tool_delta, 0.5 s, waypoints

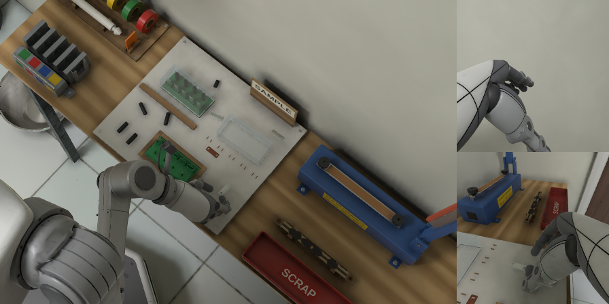R -10 1633 446, 36 85 39, 73 0 -69, 9, tips 17 33 122, 18 68 124, 7 47 80, -11 43 71. L -310 966 661, 96 28 -7, -17 33 -93, 104, tips 9 10 133, 25 -112 135, 7 -113 135, -11 -113 131. Camera 1665, 1 95 32, 100 -1 0

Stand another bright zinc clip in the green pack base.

R497500532499499500499t500500500i500500500m500500499r500500500 L500500501
